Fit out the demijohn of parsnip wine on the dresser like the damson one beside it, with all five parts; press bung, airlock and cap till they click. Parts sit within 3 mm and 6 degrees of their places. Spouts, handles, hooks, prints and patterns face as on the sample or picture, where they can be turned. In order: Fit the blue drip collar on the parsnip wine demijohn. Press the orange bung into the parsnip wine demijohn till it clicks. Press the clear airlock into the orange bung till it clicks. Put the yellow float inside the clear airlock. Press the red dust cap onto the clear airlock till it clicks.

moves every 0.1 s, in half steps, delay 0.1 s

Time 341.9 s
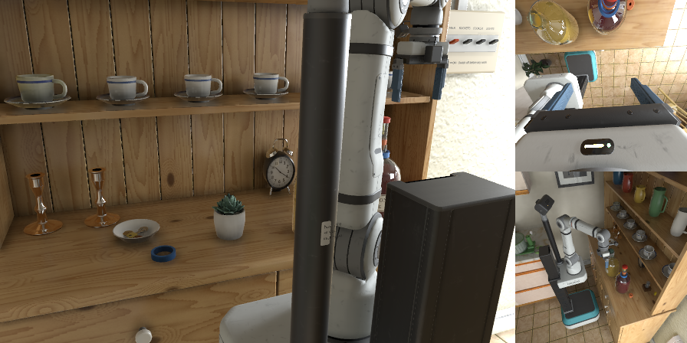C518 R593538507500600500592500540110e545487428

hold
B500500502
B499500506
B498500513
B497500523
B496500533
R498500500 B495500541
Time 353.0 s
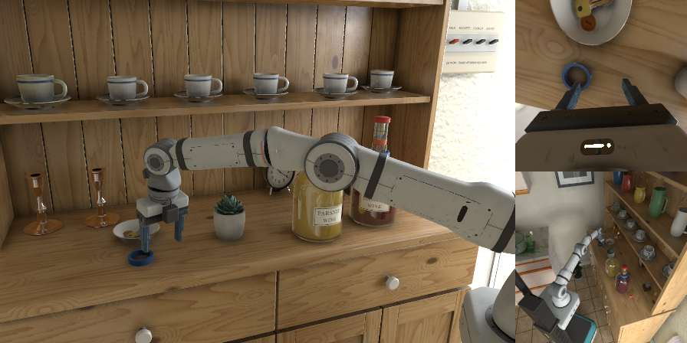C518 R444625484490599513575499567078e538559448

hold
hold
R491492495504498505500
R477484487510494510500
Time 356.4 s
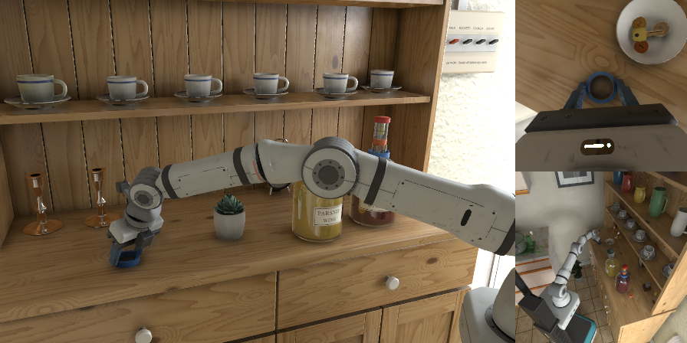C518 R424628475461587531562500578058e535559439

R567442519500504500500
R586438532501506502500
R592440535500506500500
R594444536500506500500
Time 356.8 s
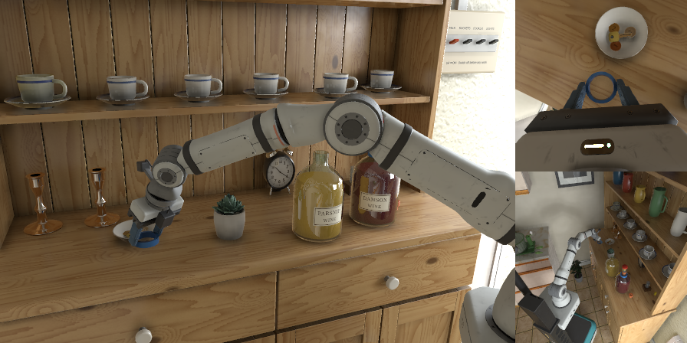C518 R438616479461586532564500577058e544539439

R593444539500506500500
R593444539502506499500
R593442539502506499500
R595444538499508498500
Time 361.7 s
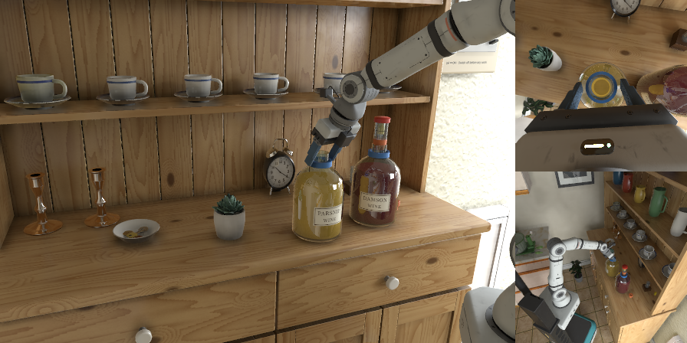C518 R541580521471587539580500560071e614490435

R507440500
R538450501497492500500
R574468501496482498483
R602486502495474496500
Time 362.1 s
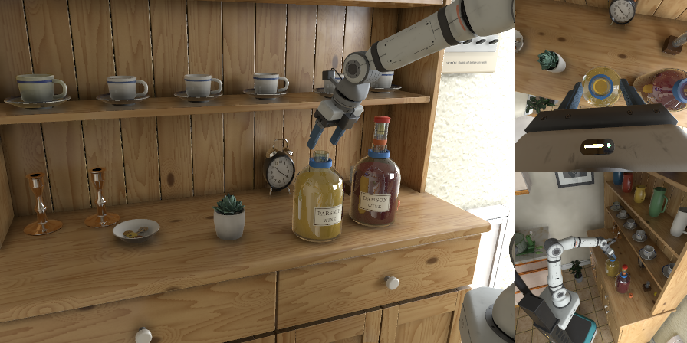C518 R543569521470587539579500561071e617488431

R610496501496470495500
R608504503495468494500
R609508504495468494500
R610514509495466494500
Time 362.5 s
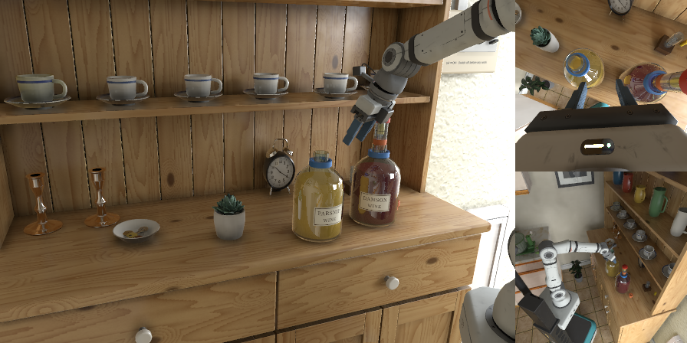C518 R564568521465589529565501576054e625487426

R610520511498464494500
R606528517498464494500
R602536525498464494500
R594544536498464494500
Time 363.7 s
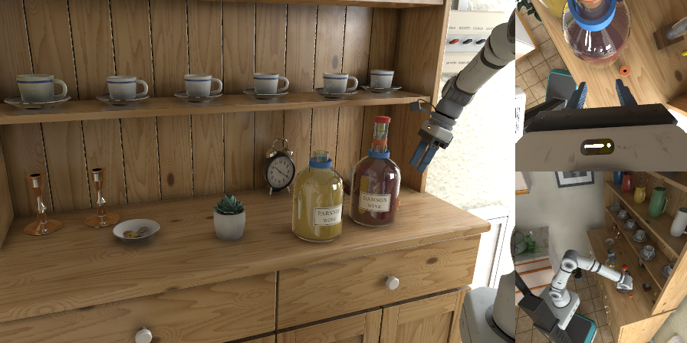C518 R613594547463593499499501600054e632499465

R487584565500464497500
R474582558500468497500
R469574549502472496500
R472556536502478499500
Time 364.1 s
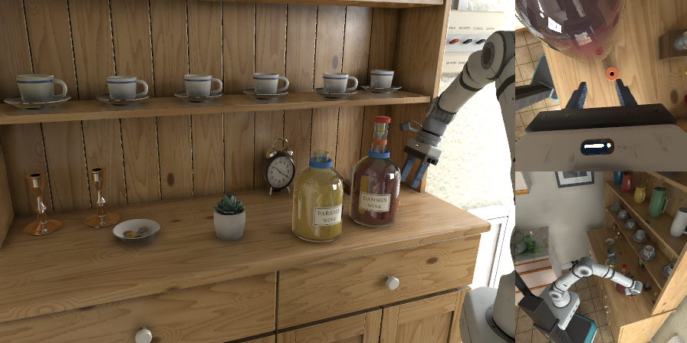C518 R611611560466594490474501597054e631513484

R480538526502486499500
R490518513
R495506504
R500498500501500502500
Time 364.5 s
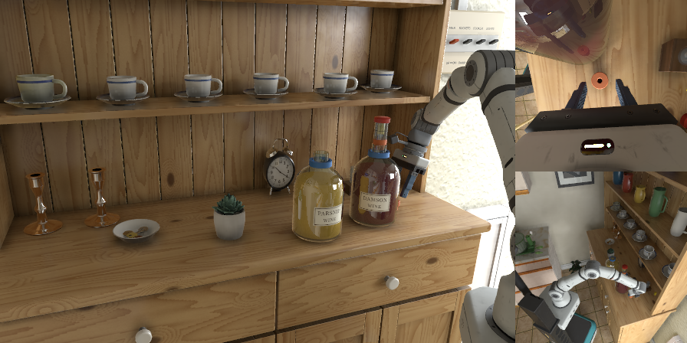C518 R607620566469594486463501593054e628521492

hold
hold
hold
R498512497
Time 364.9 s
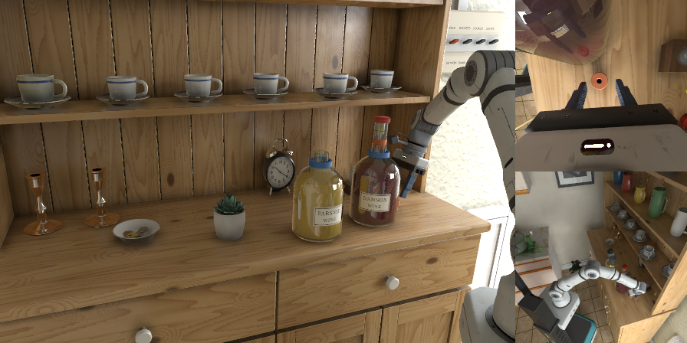C518 R607620566468594487463501593054e628521492

R495526494
R492532493
R492528493
R496516495
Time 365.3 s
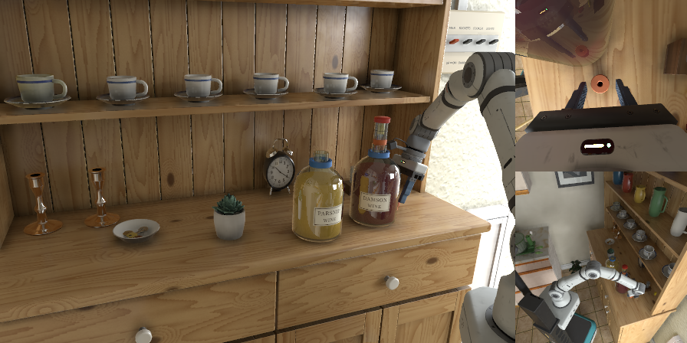C518 R606624565468594487463501593054e628522493

hold
R500500500
R500500500500500500460
R500500500500500500460
R500500500500500500460
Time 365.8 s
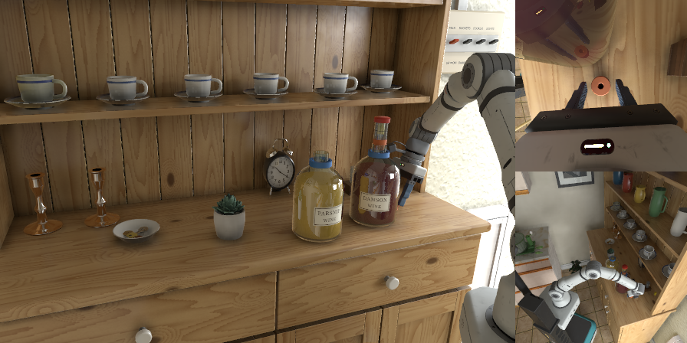C518 R605626565468594487463501593048e627522494

R500500500500500500460
R500500500500500500464
hold
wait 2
R504480502
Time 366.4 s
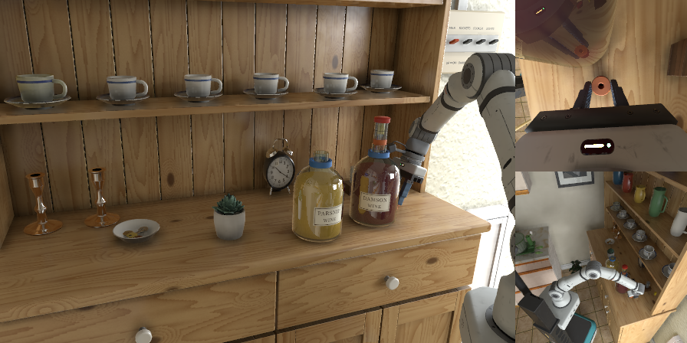C518 R605626565468594487463501593035e627522494

R511460501502502499500
R527436486502506496500
R541422468502514496500
R547412453501520494500
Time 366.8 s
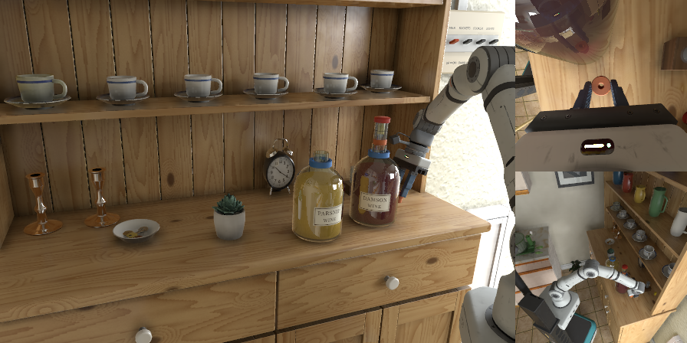C518 R609617563469594488466500594035e628518490

R546410445501524494500
R535412438500526493500
R522412433501526494500
R502412428499528496500
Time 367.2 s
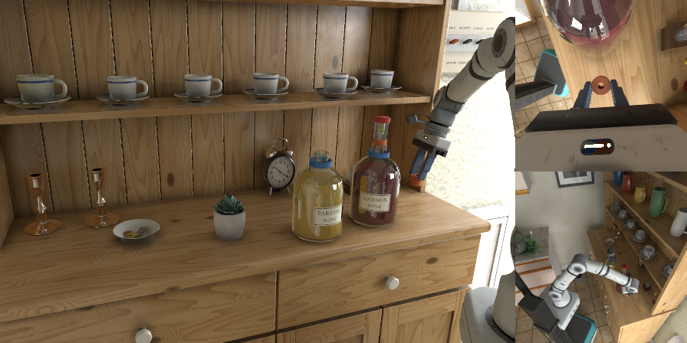C518 R617599552471596495483500598035e632504474

R484416427499530496500
R462422428499532496500
R443430433499530498500
R424440440498528501500
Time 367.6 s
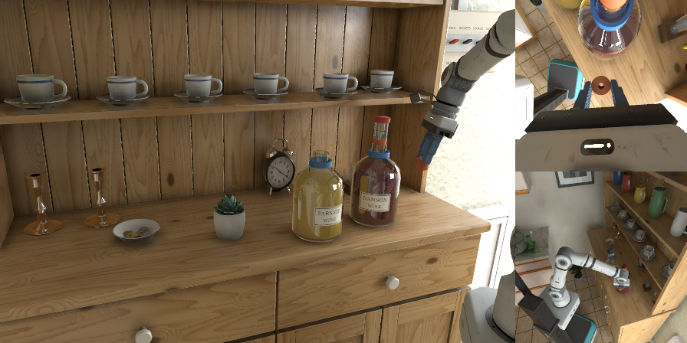C518 R613583537474597501504500600035e630493453

R413448449500526503500
R403456456501526504500
R398460463501526504500
R391466470499524506500
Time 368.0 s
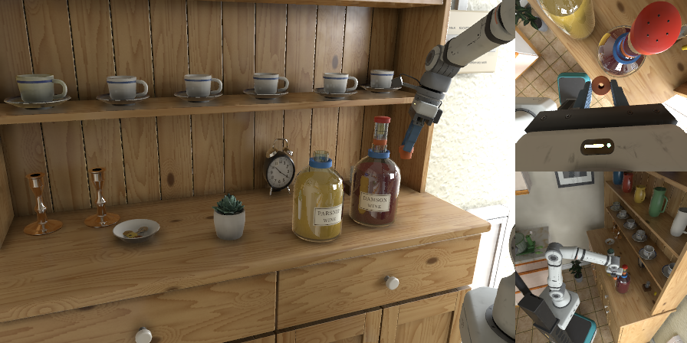C518 R595573527473596506523500597035e626489437

R389468477500524507500
R388472483500524507500
R388472486502526506500
R386474490502526506500
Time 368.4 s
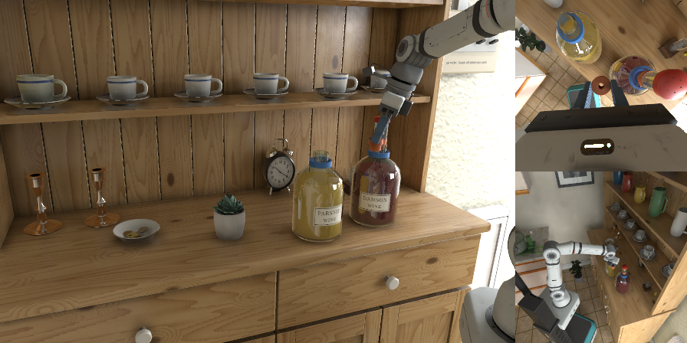C518 R573567522472595512539500592035e624488432

R384478494502528506500
R391488496501528504500
R399494497501524502500
R420500498501518502500
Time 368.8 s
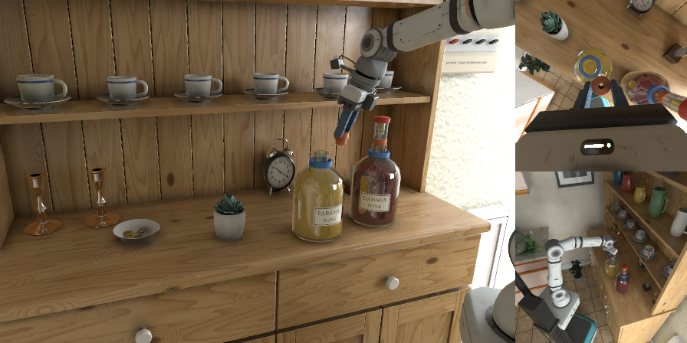C518 R551563521472594518556500583035e619489434

R446504499501512502500
R474504500
hold
hold
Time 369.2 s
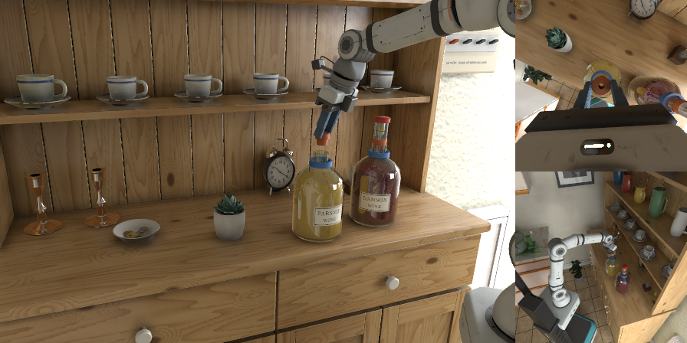C518 R541564520474594521562500579035e614490437

hold
R500500500
R500502500
R500516500
R500530500
R500532500
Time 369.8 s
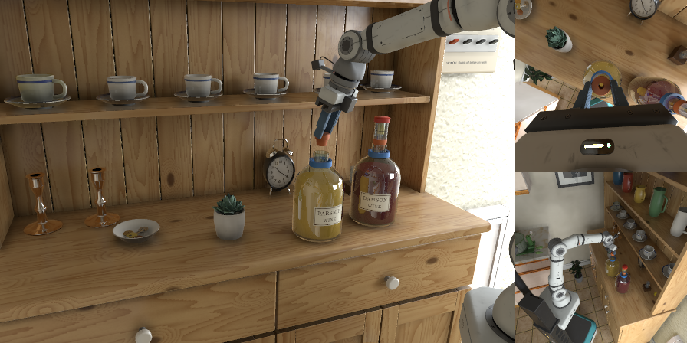C518 R541565520473594521562500579035e613490437

R500522500
R500512500
hold
hold
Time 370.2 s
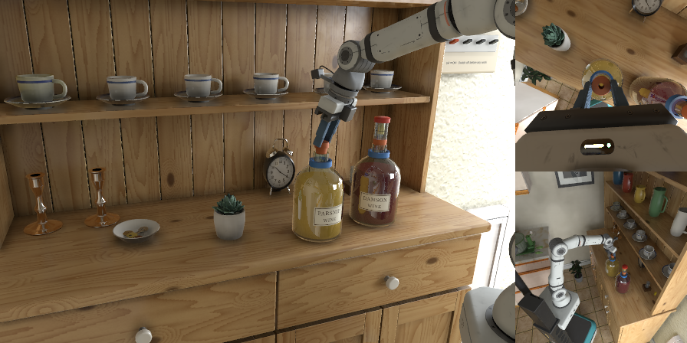C518 R541570520473594521562500579035e613490438

hold
R500510500
R500522500
R500530500499502498500
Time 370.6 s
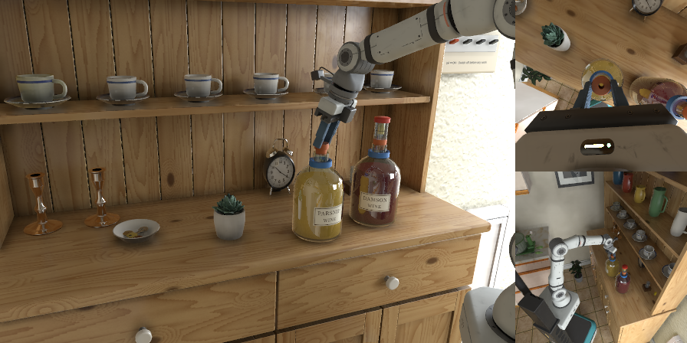C518 R541571520473594521562500579035e613490438

R500528500496502498500
R500534497495500496500
R500542497
R500542497495500494500
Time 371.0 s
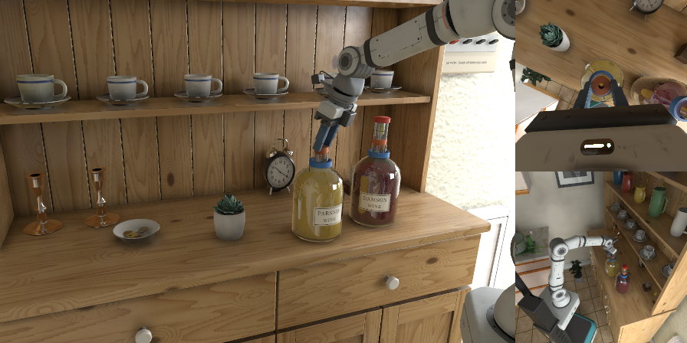C518 R541573520473594521562501578035e612490439

hold
hold
R499528498
R499516498498500497500
R500506500
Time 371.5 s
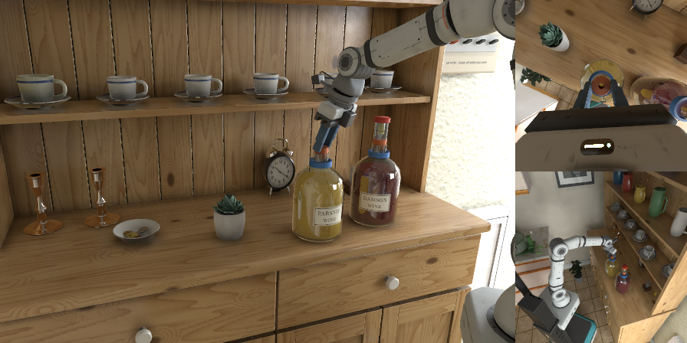C518 R541573520473594521562500578035e612491439

R500498500500498500500
R500496500
hold
hold
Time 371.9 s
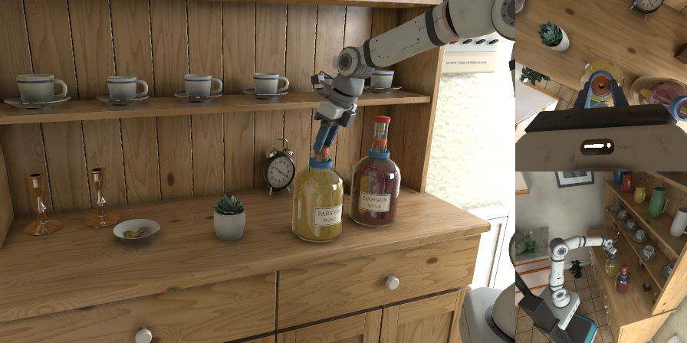C518 R541573520473594521562500578035e612491439

R500496500501500502513
hold
R500496500500500500500
hold
hold
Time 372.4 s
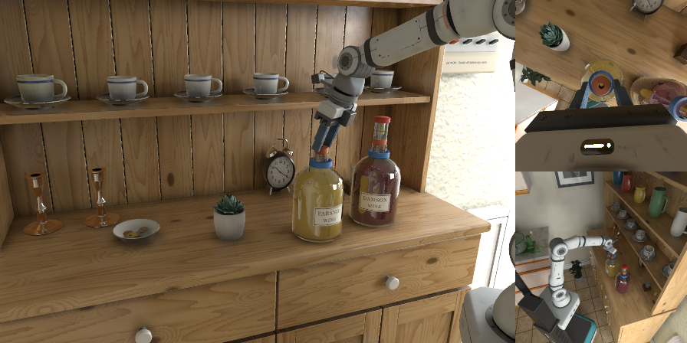C518 R541572520473594521562500578048e612490439

hold
hold
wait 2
R500476500
R505454504
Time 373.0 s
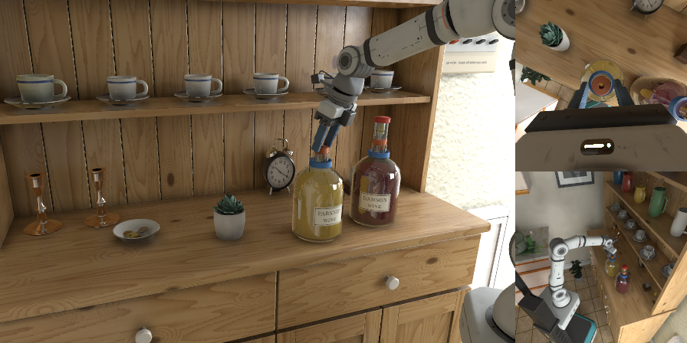C518 R541572520473594521562500578048e612490439

R526440523502502503500
R550444545504504505506
R568450566504504505500
R573454575505506506500
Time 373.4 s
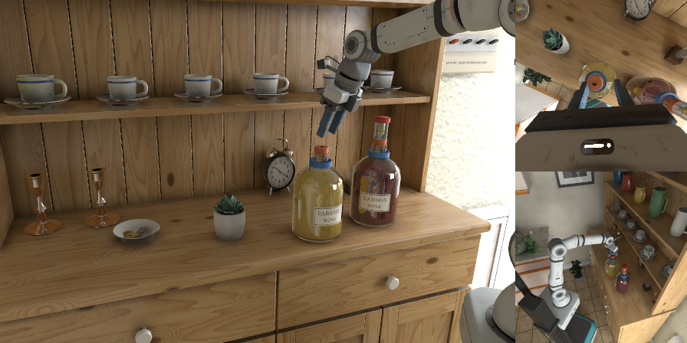C518 R546562525472593522563500578050e615490437

R572462583506508505500
R570466587508510507500
R568474591509510508500
R568478591510512510500
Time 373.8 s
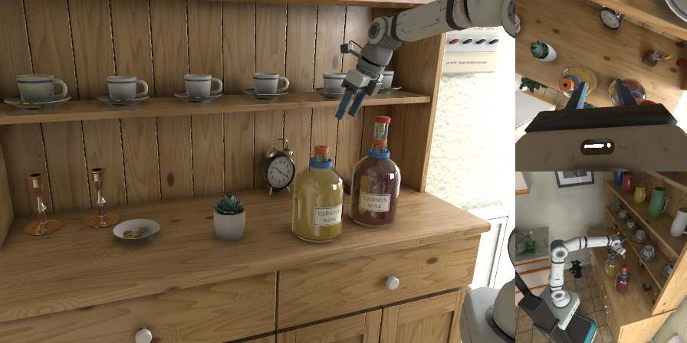C518 R560554541469591527567500575054e618490442

R574488589511514511500
R578498584513514513500
R584514576514510512500
R584530566514506512500
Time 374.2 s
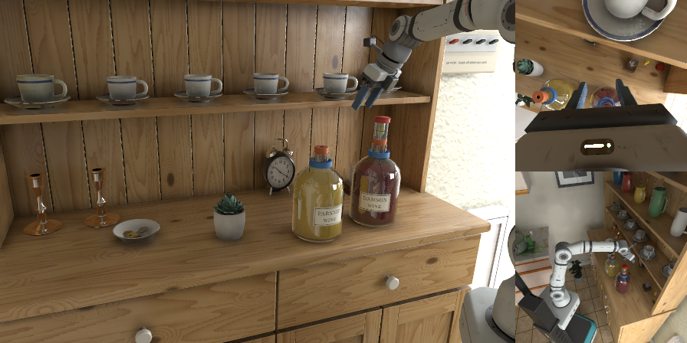C518 R574551559464586536573501569054e621492449

R578550561514502512500
R565566561514498512500
R546582560513494510500
R531590560513492510500
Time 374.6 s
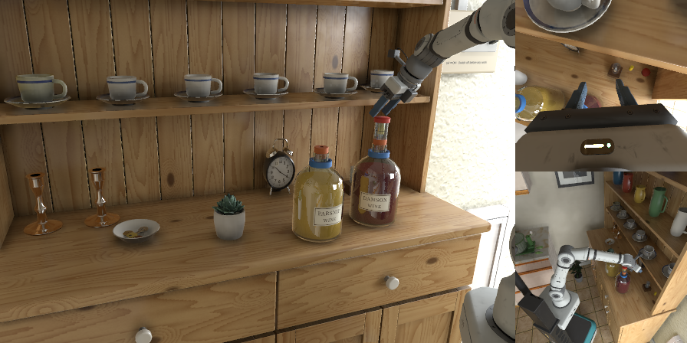C518 R590560572458579545574501567054e625495456

R514594557512490509500
R501596557512490509500
R490596556510490510500
R482598552509490508500
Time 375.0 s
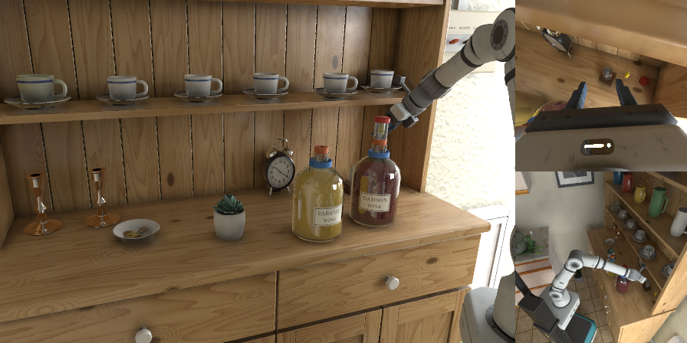C518 R593579584450572548569501572054e627502470

R477592548508490507500
R473584544506490508500
R477566533505492506500
R484546522504494505500
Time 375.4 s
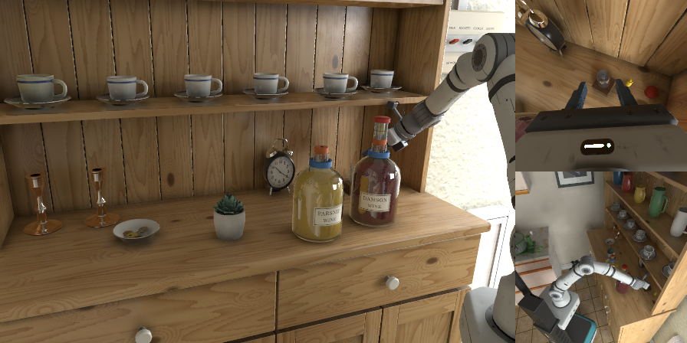C518 R589597594442567547564501577054e627513485

R492520509
R497506502
hold
hold
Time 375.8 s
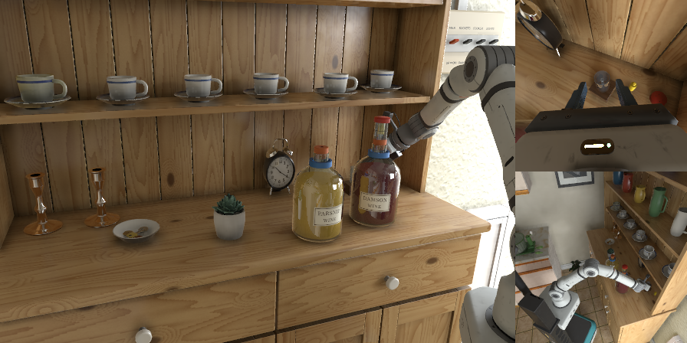C518 R587604597440565547562501579054e627518490

R490512507
R484526515
R476540521
R476542524
